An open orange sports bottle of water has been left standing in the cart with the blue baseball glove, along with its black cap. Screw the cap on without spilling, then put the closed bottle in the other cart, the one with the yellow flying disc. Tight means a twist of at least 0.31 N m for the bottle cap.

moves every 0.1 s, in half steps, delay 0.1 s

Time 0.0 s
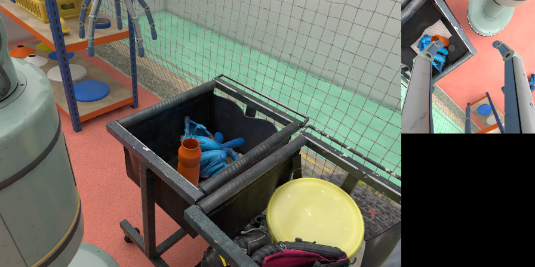C537 R451581450500600500430500572182t500400692i595469692m559581692r441581692l405469692e443464415

hold
R511508498500502500500t500506500i494502500m497495500r503495500l506502500
R526520494500506500500t500512500i489504500m493491500r507491500l511504500
R547536489500512500500t500511500i489504500m493491500r507491500l511504500
R562550488500518500500t500508500i490503500m494491500r506491500l510503500
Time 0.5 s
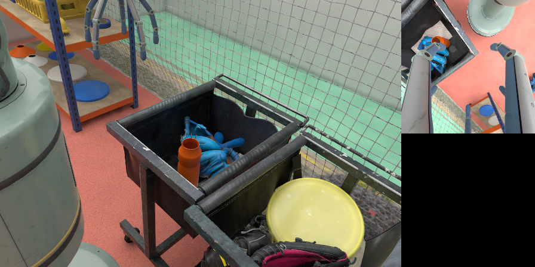C537 R457585449500600500434500575165t500411692i584473692m552572692r448572692l416473692e448467415

R574560486500520500500t500506500i490503500m494491500r506491500l510503500
R575564484501518498500t500505500i490503500m494491500r506491500l510503500
R571570482501516498500t500506500i490503500m494491500r506491500l510503500
R569572485501516498500t500507500i490503500m494491500r506491500l510503500
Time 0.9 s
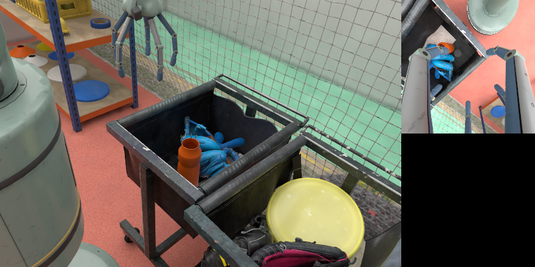C537 R472599446499600500444500583142t500419692i572477692m544561692r456561692l428477692e461478417

R562578485501516498500t500508500i490503500m494491500r506491500l510503500
R556582486501514498500t500508500i496501500m498497500r502497500l504501500
R551584487501510498500t500509500i496501500m497497500r503497500l504501500
R543582491501508498500t500509500i497501500m498497500r502497500l503501500
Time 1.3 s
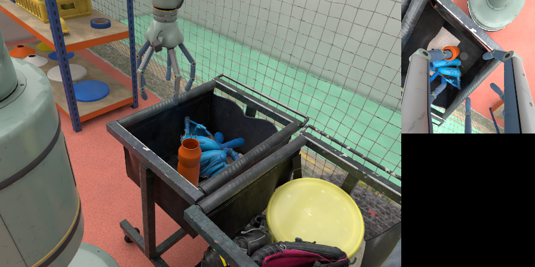C537 R485616443499600500453500588124t500430692i564479692m539554692r461554692l436479692e473492419

R530570492500506497500t500503500i491503500m495492500r505492500l509503500
R521550495t500518499i469510497m481474497r519474497l531510497
R510530497501502498500t500502500i500500499m500501500r500501500l500500499
R503512500i509497500l491497500
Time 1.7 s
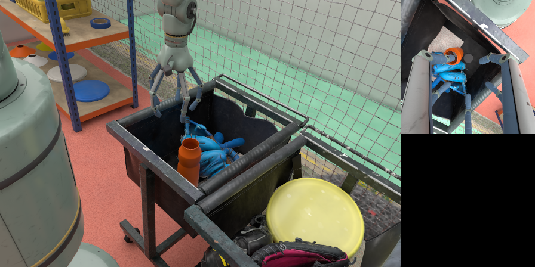C537 R490627441499600499456500590087t500443692i544486691m527537691r473537691l456486691e477501421

R500502500
hold
Rt500501500i501500500m500500499r500500499l499500500
R494514498
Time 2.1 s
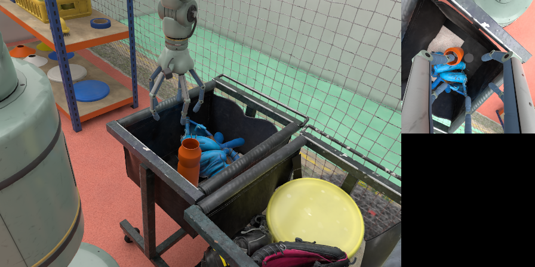C537 R490628441500600500456500590114t500437692i560481691m537551692r463551692l440481691e478502421

R483536496
R474564492
R468588490
R474604492m500500501r500500501
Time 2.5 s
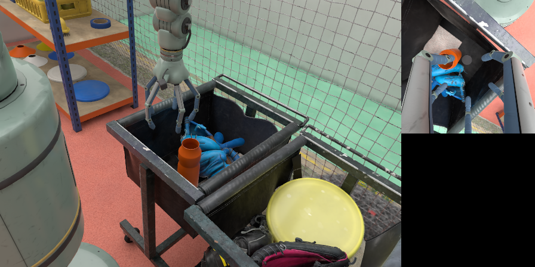C537 R486638440500600500456500590112t500438692i560481691m536550691r464550691l440481691e477508423

R485608497
R496612499
R497614498
R502610501
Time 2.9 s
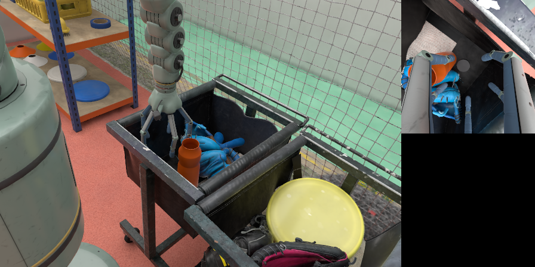C537 R483661440499600499456500590112t500438692i560481691m536550692r464550692l440481691e476529428

R503604500
R503592500
R498578499
R499560502
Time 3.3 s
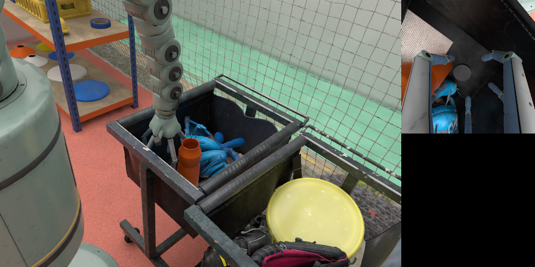C537 R484682439499600499456501590112t500438692i560481691m536550692r464550692l440481691e474551430

R499548502
R500532500
R500514500
hold
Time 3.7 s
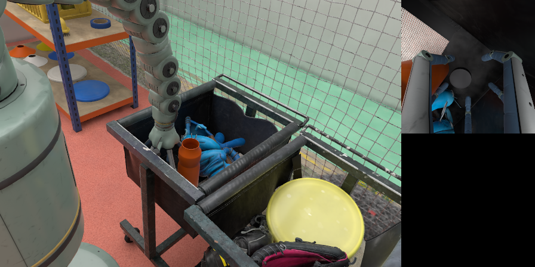C537 R483691439500600500456500590112t500438692i560481691m536550692r464550692l442481691e473562430

hold
Rl497499500
R502508501t500505500i495502500m497496500r503496500l505501500
R502526501t500510500i490503500m494492500r506492500l510503500
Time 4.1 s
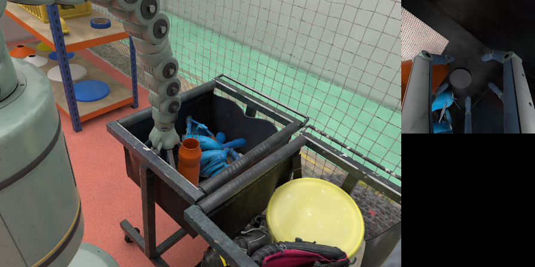C537 R483692439500600500456500590111t500438692i560481691m536550692r464550692l442481692e473562429

R500532500t500511500i489504500m493491500r507491500l511504500
R498520499t500511500i489504500m493490500r507490500l499500500
R500506500t500512500i489504500m493490500r507490500l497499500
Rt500512500i489504500m493490500r507490500
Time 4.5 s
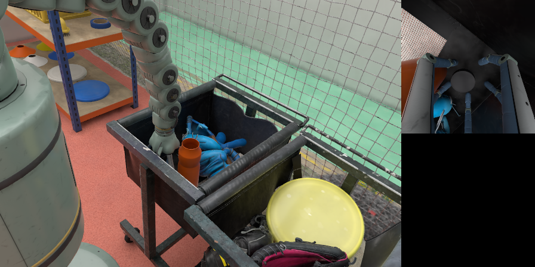C537 R483696439500600500456500590083t500452692i546485691m528539692r472539692l450484692e472567429

Rt500512500i489504500m493490500r507490500
Rt500506500i495502500m497495500r503495500
Rt500506500i495502500m496495500r504495500
Rt500501499i495502500m496495499r501499499
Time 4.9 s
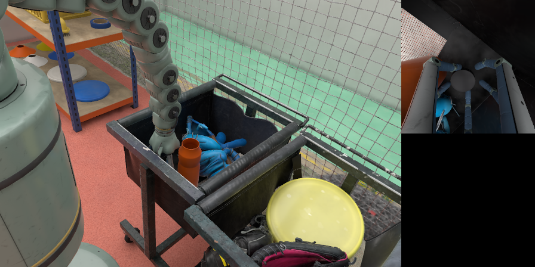C537 R483696439500600500456500590060t500464692i535489692m521528692r478530692l449483692e473567429

hold
Ri495502500m497495500
Ri495502500
Rt500501500i495502500m497496500
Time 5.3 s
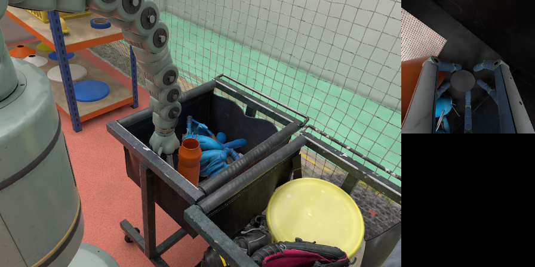C537 R483696439500600500456500590055t500463691i528491691m516522692r478530692l449483692e473567429

Ri495502500m497496500
Ri495502500m497496500
Ri495502500m497496500
Ri495502500m497495500
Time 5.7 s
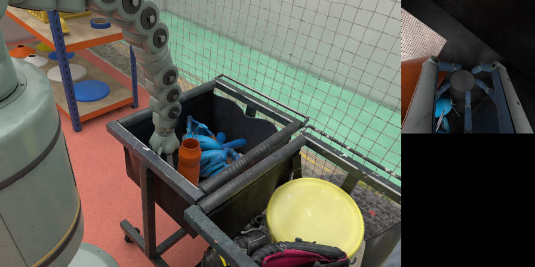C537 R483696439500600500456500590052t500463692i523493692m514519692r478530691l449483692e473567429

Ri495502500m500500499
Rt500515496i482506493m488484492r512483495l521507497
Rt500532489i462512480m476467480r526465484l544514488
Rt500544481i447517465m467454466r536450470l561520477
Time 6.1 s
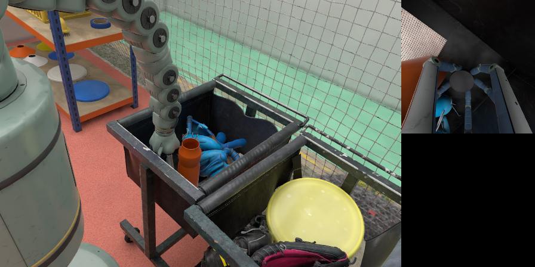C537 R484696439500600500456500590046t500466691i517494690m511515690r479529691l452484691e473567429

Ri449517467m468456467
Ri452516469m469458468r536450469l561520476
Ri454515471m470460470
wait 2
R500476500
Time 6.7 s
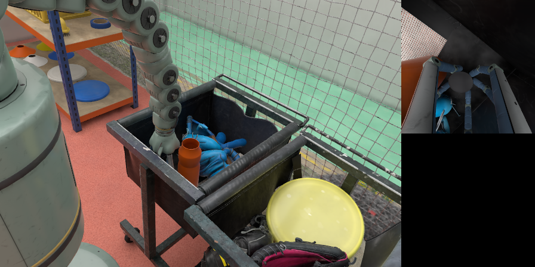C537 R483696439500600500456500590043t500468690i514495689m509513689r480528691l451484691e473567429

R500450500m470461470r535450469
R502424501m470461470r535450469
R503408500i454514472m470461471r534450469
R502396501i454514472m469461471r534450469l561521476
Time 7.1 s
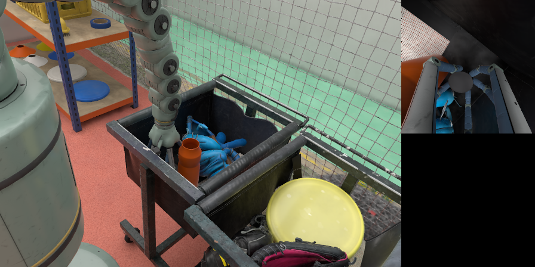C537 R483687439500600500456500590043t500468690i514495689m509513689r480528691l451484691e474557430

R499392502i454514472m469461471r534449469l561521476
R497392500497496500500i454514472m469461471r534449469l561521476
R500392500497490500500i455514472m469462471r534449469l561521476
R501394498497466500500i455514472m469462471r533449469l561521476
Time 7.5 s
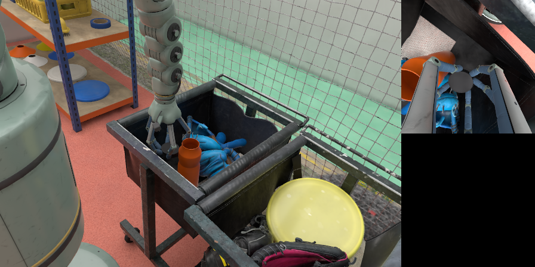C537 R483661439500600501454499589043t500468690i514495689m509512689r480528691l451484691e476529427

R506396499497438500500i455513473m469462471r533449469l561521476
R515412493497418500500i455513473m469462471r533449469l561521476
R530432489499408502500i455513473m469462472r533449469l561521476
R545462478497404500500i455513473m469463472r533448469l561521476
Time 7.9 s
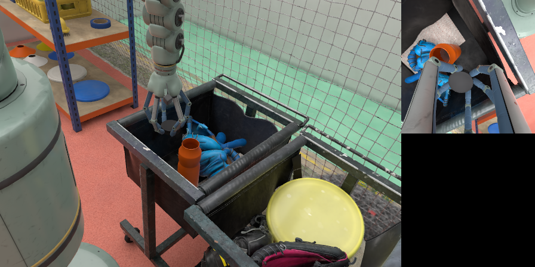C537 R485642439501600501424500565043t500468690i514495689m509513689r480528691l451484691e477514423

R559486475498406499500i455513474m469463472r533448469l561521476
R564500472497410500500i456513474m468463472r533448469l561521476
R560504471497416500500i456513474m468463472r533448468l561521475
R548504477498432499500i456513474m468463472r533448468l561521475
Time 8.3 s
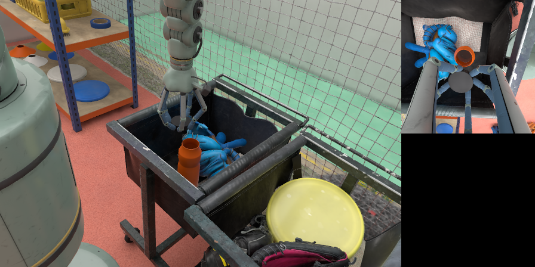C537 R496638434499600500400499502043t500468690i514495689m509513689r480528691l451484691e485511414

R535502485500452497500i456512474m468463472r533448468l561521475
R515500493501476498500i456512475m468464473r533447468l561521476
R504500498i457512475m468464473r533447468l561521475
Ri457512475m468464473r533447468l561522475
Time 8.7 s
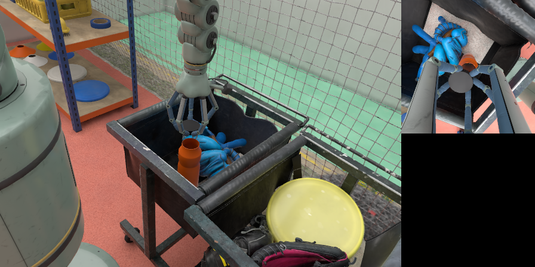C537 R503638430500600500406500466043t500468690i514495689m509513689r480528691l451484691e489513410

R500500500498500499500i457512475m468464473r533447467l561522475
Ri457512476m468464473r533447467l561522475
Rt499541483i457512476m468464473r533447467l561522475
R502502497t499541483i458511476m468465473r533447467l561522475
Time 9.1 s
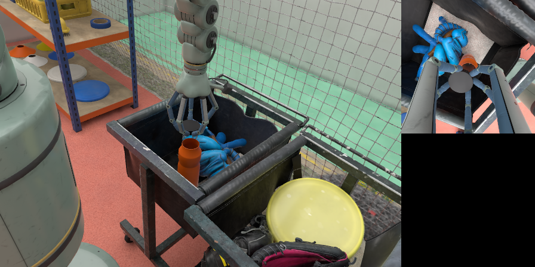C537 R503638430500600500406500466043t500468690i514495689m509513689r480528691l451484691e488513411

R507510480503500502500t499541483i458511476m468465474r533447467l561522475
R513518465505500506500t499541483i458511477m468465474r533446467l561522475
R512524469506500509500t499541483i458511477m468465474r533446467l561522475
R508528489505500511500t499541483i458511477m468465474r533446467l561522475
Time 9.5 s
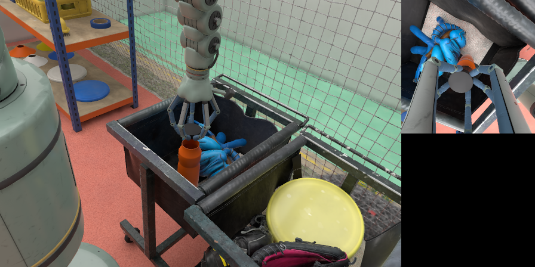C537 R505640426498600502406499466043t500467690i514495689m509513689r480528691l451484691e491515406

R507530497504500512500i458511477m468466474r533446466l561522474
R510528500504500512500i459511477m468466474r532446466l561522474e520534507
R502520501t499541483i459511478m468466475r532446467l561522475e519520508
R500514500t499541483i459510478m468466475r532446468l561522475e512506504
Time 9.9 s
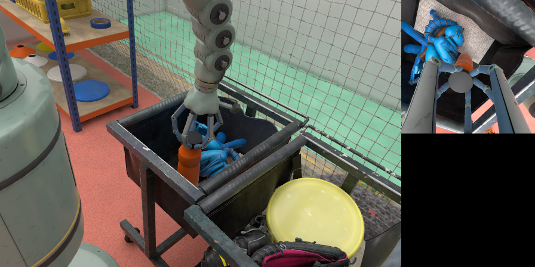C537 R506646425489599505406491466043t500467690i515495689m509513689r480528690l451484691e495522405

R494506501i459510478m468466475r532446467l561522474
R492502501i459510478m468467475r532446467l561522474
R492506501499500492500i460510478m468467475r532446467l561522474
R494510501496500485500i460510478m468467475r531446467l561522474
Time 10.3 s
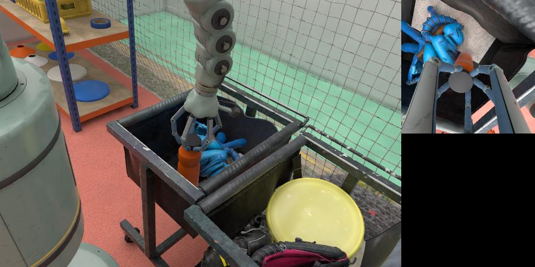C537 R505648425489599505406491466043t500467690i515495689m509513689r480528690l451484691e495523407

R496512502496500485500i460510479m468467475r531446467l561522474
R499512502498500486500t499541482i460510479m468467475r531446467l561522474
R498510499t499541482i460510479m468467475r531446467l561522474
Rt499541483i461509480m469468476r532445466l561522474
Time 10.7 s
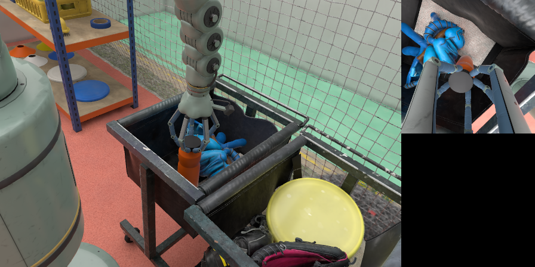C537 R504651425500600502406501466042t500468690i514495689m509512689r480528690l450484691e493523410

Rt499541483i461509480m469468476r531446467l561522475
Rt499541483i461509480m469468476r530446467l561522474
Rt499531488i470507486m476475484r525458479l548517484
Rt500511497i489502496m491491496r509484495l517506497
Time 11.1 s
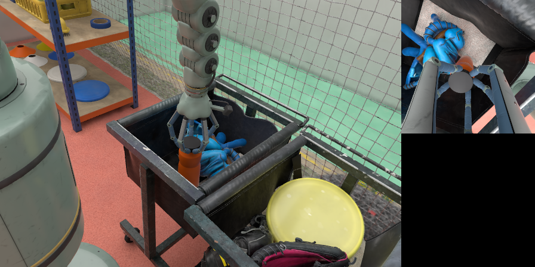C537 R505651425500600503406501466042t500468690i514495690m509512689r480528690l450484691e493523410

Rt500499500i501500500m500501500r500500501l499500500
Rt500499500r500501500l499500500
Rt500499500i501500500m500501500r500501500l498499501
Rt500499499i501500499m501501499r499501499l498499500
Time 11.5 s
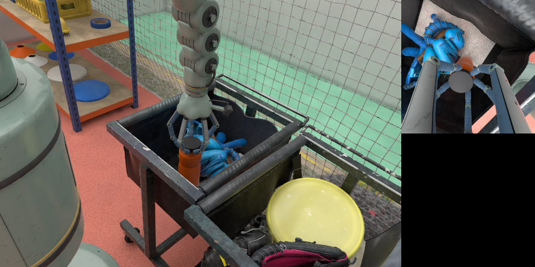C537 R505651425500600502406501466048t500465690i517494690m511515690r478530691l448483691e493523410

Rt500495500i506498500m504506500r497504500l495499500
Rt500487501i520494501m513518501r494509500l491497500
Rt500479501i528491501m518525501r491512500l487496500
Rt500481501i530490501m518525501r490514500l485495500
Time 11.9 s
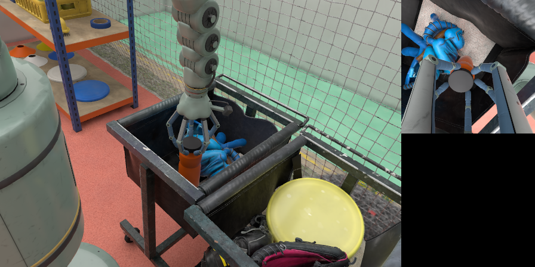C537 R504651425500600502406501466062t500458690i525492690m516522690r475534691l443481691e493523410

Rt500491500r494509500l491497500
Rt500499500l497499500
Rt500502500l502501500
Rl503501500
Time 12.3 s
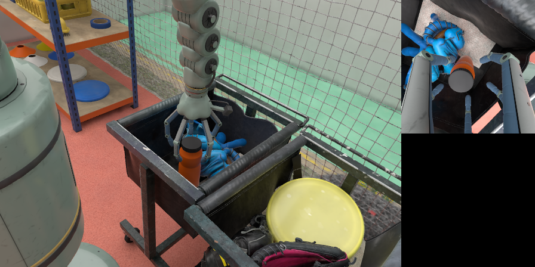C537 R505651425500600502406501466103t500441691i554482691m533546691r466547691l430477691e493523410

Rl504501500
R499500502l504501500
Rl505501500
R499498504498500499500l505501500
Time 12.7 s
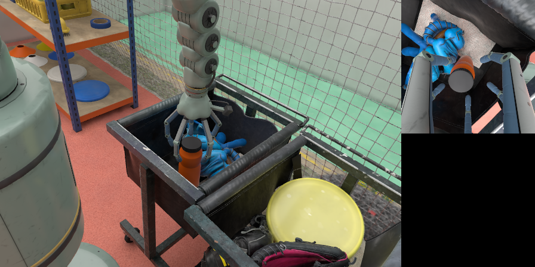C537 R504651425500600502406501466103t500442691i554482691m534546691r466547691l434479691e493523410

R500498507l505501500
R499498512l504501500
R498498513499500502500l504501500
R498498513497500500500l504501500
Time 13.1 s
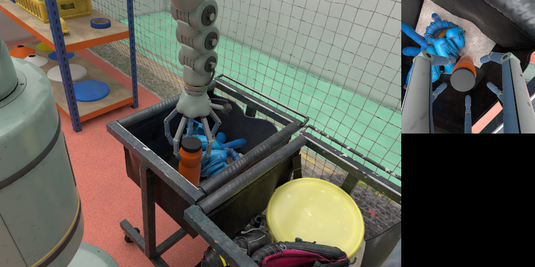C537 R504650427500600502406501466103t500442691i554482691m534546691r466547691l440481691e491523412

R496498512l505501500
R498498510
R499498509
R499500504
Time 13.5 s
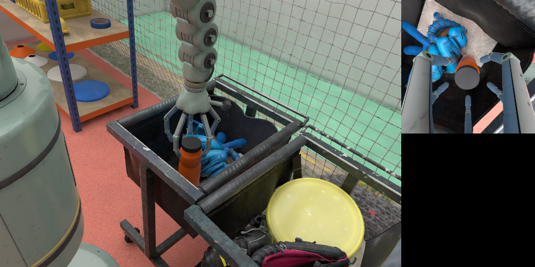C537 R504650430500600500406500466103t500442691i554482691m534546691r466547691l445482691e490523415

hold
hold
R504500498t500506500i495502500m497495500r503495500l505502500
R505500496t500511500i489503500m493491500r507491500l511503500
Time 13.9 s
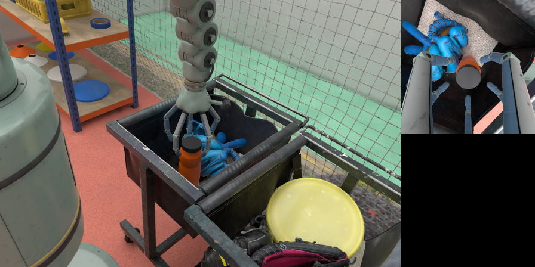C537 R504650430500600500406500466103t500442691i554482691m534546691r466547691l445482691e490523415

Rt500512500i489504500m493490500r507490500l512504500
Rt500512500i489504500m493490500r507490500l511504500
Rt500511500i489504500m493491500r507491500l511504500
Rt500512500i489504500m493491500r507491500l511504500
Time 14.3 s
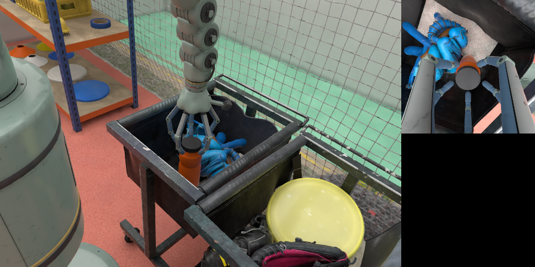C537 R504650430500600500406500466073t500458691i541487691m525534691r475535691l459487691e490523415

Rt500505500i495502500m497496500r502497500l505501500
Rt500500501i495502500m497496500r502497500l505501500
Rt500499500i499500500m500500501r502497501l499500500
Rm500501500
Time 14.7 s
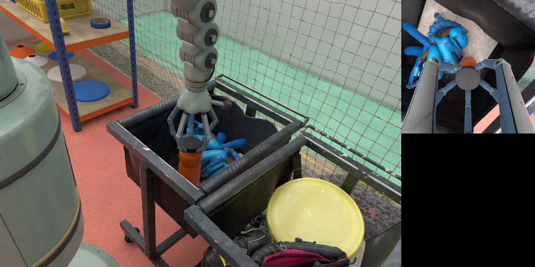C537 R504650430500600500406500466059t500463692i534489692m520528692r479528691l466489692e490523415

Rr503496501
Rt500517495i478507493m486481493r513482493l522507493
Rt500534489i456514482m473463482r526464482l544514483
Rt500546480i441519468m465451469r535451468l558519470
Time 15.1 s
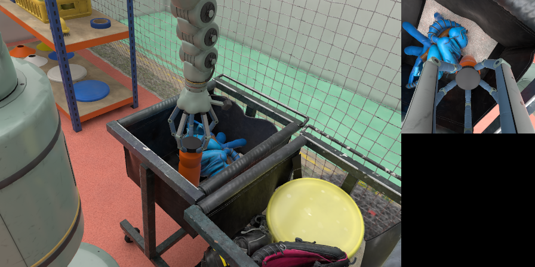C537 R504650430500600500406500466054t500465691i533489691m519527691r481526692l468490691e490523415

Rt500544481i442519469m465452470l556518471
Rr534453470
hold
hold
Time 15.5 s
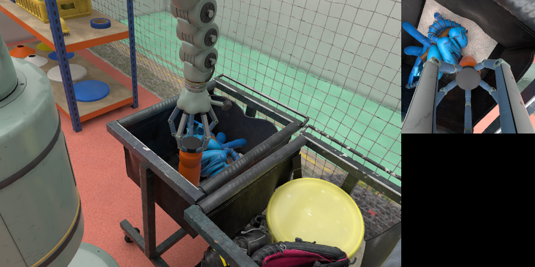C537 R504650430500600500406500466052t500466691i532490691m519526691r482525691l469490690e490523415

R500506500500516500500
R498512499500536500500
R498514496499568502500
R498514496499598502500
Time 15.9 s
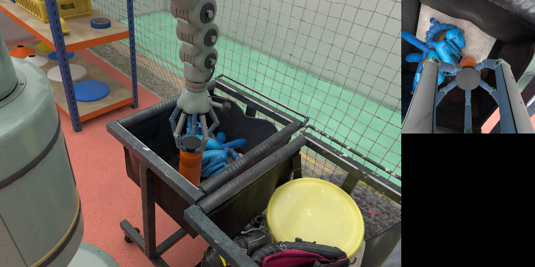C537 R505650430500600501401501483052t500466691i532490691m519526690r482525691l469490690e490523415

R497514498499612502500
R497514498499614502500e487518498
R497514498500614500500
R495514497500614500500
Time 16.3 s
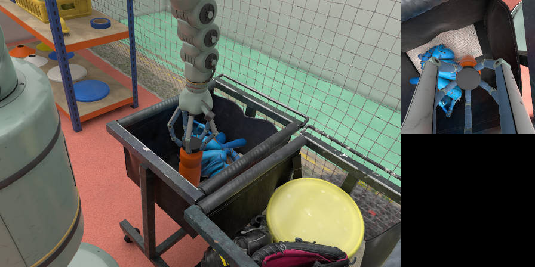C537 R505651430500600501426500567052t500467691i532490691m519526690r482525691l469490690e488525414

R495514497499614502500
R495514497499614502500
R495514497499616502500
R495514497499616502500e488516504
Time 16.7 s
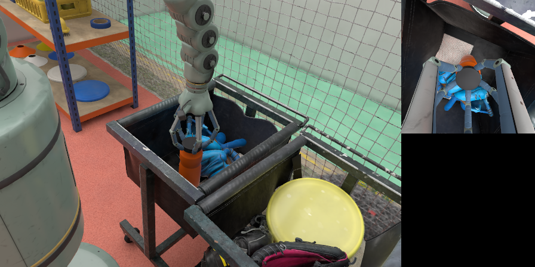C537 R505651430500600501500499600052t500467690i532490691m519526690r481525691l469490690e484527413

R495514497498614499500e495512507
R495514497500614500500e500510503
R494514498500614500500e498510503
R497514498499616502500e501510506
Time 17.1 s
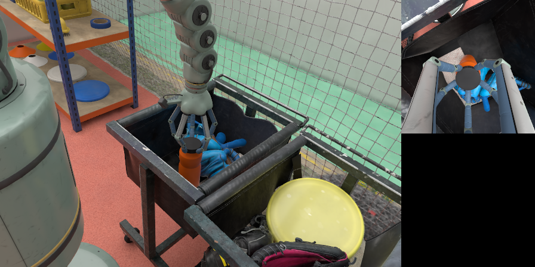C537 R505651429501600500574499567052t500467690i532490691m519526690r481525691l469490690e484527413

R496514499499616502500e507508505
R497514498502614501500e500512500
R496514499502614501500e497512500
R496514499500614500500e499510504
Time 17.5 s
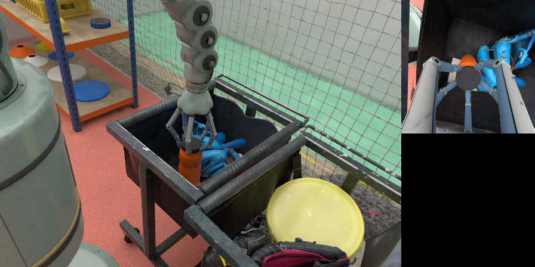C537 R505651429500600500600500490052t500467690i532490691m519526690r481525691l469490690e484527413

R496514499500614500500e501510506
R494516501500610500500e499512504
R497518500500586500500e498514506
R496520499500558500500e503514507
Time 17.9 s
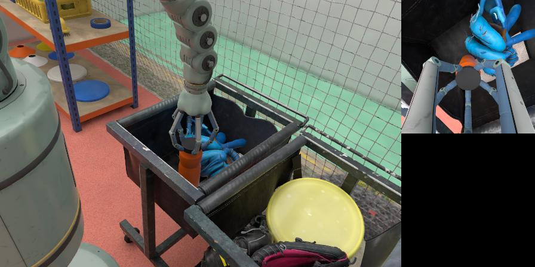C537 R505651429500600500566500425052t500467690i532490691m519526690r482525691l469490690e484527413

R496524499500544500500e501516506
R496526499500540500500
R502502501500500500500
R502502501500498500500
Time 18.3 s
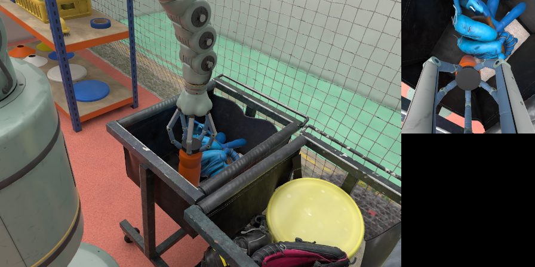C537 R504651429500600500547500412052t500467690i532490691m519526690r482525691l469490690e483527413

R502506501500508500500
R500504500
hold
hold
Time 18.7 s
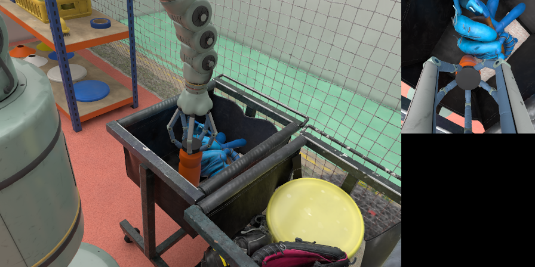C537 R505651429500600500547500412052t500467690i532490691m519526690r482525691l469490690e483527413

R498512499500518500500e505508503
R495522497500534500500e505516506
R495524497499540502500
R493526495499540502500
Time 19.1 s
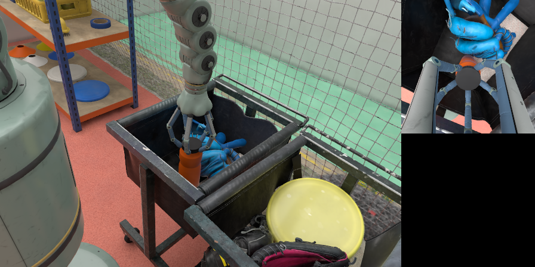C537 R505651429500600501530500405052t500467690i532490691m519526690r482525690l469490690e484527413

R502502501500488500500
R502502501500498500500
hold
hold
